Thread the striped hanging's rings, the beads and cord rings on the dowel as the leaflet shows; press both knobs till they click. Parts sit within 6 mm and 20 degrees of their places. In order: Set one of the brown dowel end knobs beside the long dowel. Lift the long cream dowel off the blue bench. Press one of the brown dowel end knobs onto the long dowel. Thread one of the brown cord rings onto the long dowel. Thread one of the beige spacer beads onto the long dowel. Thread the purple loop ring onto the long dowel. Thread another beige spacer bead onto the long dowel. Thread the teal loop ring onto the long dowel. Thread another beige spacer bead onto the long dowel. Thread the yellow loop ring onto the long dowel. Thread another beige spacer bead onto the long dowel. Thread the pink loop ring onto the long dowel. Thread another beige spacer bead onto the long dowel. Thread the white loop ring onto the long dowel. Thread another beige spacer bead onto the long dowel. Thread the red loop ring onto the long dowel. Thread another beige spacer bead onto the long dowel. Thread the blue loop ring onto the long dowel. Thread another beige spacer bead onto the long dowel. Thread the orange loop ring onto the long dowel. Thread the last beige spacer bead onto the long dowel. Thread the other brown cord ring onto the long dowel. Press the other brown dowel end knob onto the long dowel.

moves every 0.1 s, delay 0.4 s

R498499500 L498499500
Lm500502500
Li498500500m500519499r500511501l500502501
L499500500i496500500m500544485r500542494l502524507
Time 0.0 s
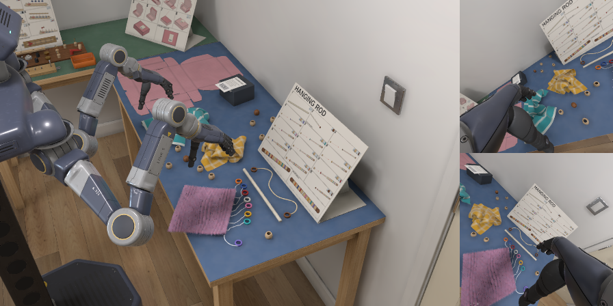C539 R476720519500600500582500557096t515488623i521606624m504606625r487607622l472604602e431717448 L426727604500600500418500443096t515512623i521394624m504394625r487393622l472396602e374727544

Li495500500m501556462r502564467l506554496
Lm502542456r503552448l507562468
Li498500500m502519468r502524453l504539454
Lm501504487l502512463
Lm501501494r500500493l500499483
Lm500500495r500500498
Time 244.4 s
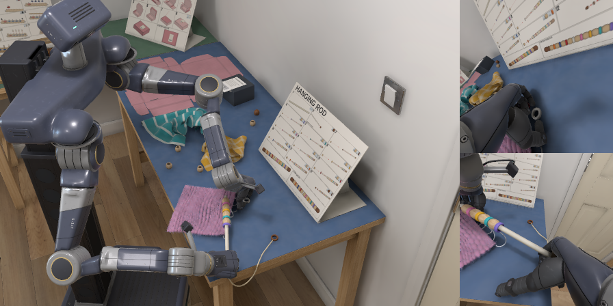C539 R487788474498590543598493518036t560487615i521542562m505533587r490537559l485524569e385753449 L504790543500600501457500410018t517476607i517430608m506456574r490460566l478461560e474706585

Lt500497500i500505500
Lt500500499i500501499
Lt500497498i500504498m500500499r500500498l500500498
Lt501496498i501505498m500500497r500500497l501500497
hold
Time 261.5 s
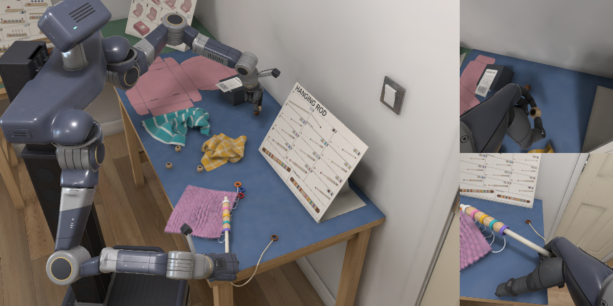C539 R487788472499590544598493517036t560487615i521542562m505533587r490537559l485524569e385753448 L517765642503595469480470407009t517471607i518437608m506456565r490458557l478459552e440687662

R504499500 B493496503
R505500500500501500500 B492496504
R507500500 B491496504
R508500500500501500500 B490495505
R508499501 B489494505
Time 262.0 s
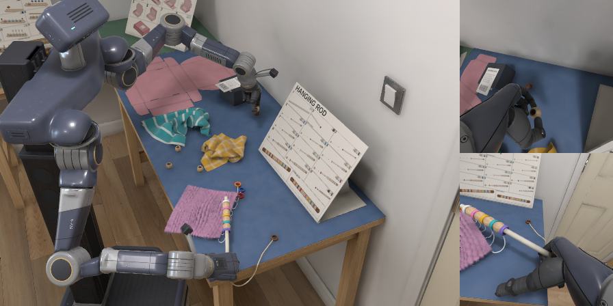C539 R487788473499590544598493517036t560487615i521542562m505533587r490537559l485524569e385753447 L514765642504595469480470407009t517471607i518437608m506456565r490458557l478459552e436687662

R508499501500501499500 B488494506
R509499500500502499500 B487494506
R510499501 B486494506
R511499501501501500500 B486493506
R511500501501501500500 B485493506
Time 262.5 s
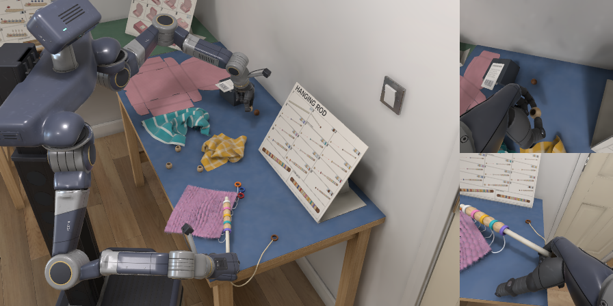C539 R487788473499590544598493517036t560487615i521542562m505533587r490537559l485524569e385752443 L507765642504595469482470406009t517471607i518437608m506456565r490458557l478459552e428687660

R511500500500502500500 B485493507
R510499500 B485493507
R510499501500502499500e511495496 B485492507
R511499501 B485493506
R510499500500501500500 B486493506
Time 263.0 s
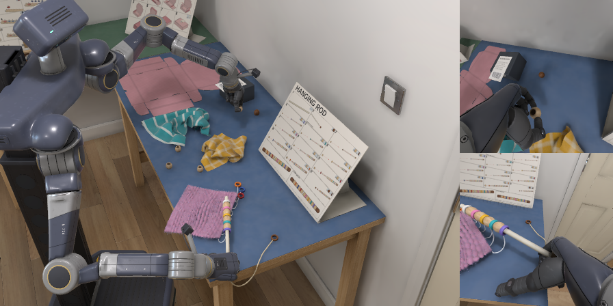C539 R487788473498589545598493517036t560487615i521542562m505533587r490537559l485524569e385751439 L497765642505595469484470406009t517471607i518437608m506456565r490458557l478459552e417687658

R510499501500501500500 B487493506
R510500501500502500500 B487493507
R510500501 B487494506
R508499500500501499500 B488495505
R507498501500501499500 B489495505
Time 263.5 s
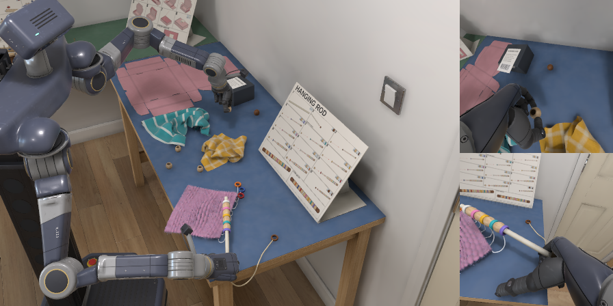C539 R487788472499590544598493517036t560487615i521542562m505533587r490537559l485524569e385749435 L486765641506595469486470405009t517471607i518437608m506456565r490458557l478459552e406687656

R507499501 Lt501498499r500499500 B490495505
R506500500500501500500 B491496504
R505499499 B493496503
R504499500 B494497503
R503499501 B495498502
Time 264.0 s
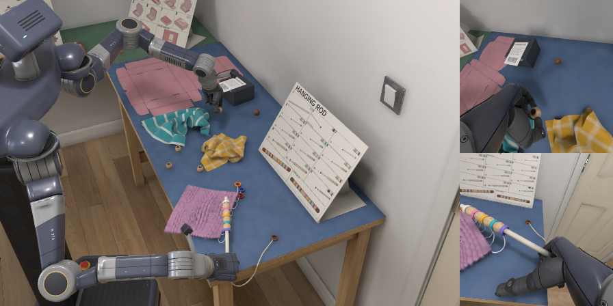C539 R487788473499590544598492517036t560487615i521542562m505533587r490537559l485524569e386748432 L477765641506595470488470405009t517471607i518437608m506456565r490458557l478459552e398687654

R502499501 B497498501
R501499500 B498499501
hold
hold
hold
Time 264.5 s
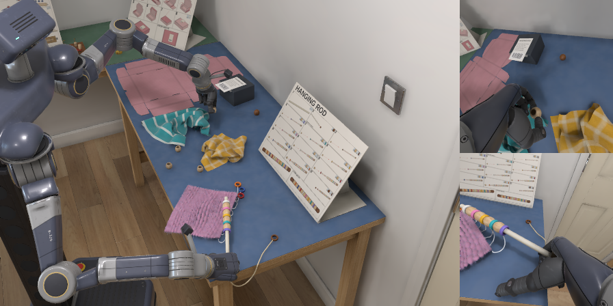C539 R487788473499590544598493518036t560487615i521542562m505533587r490537559l485524569e386748431 L473765640507595470489470405009t518471607i518437608m506456565r490458557l478459552e394687652

hold
hold
hold
hold
hold
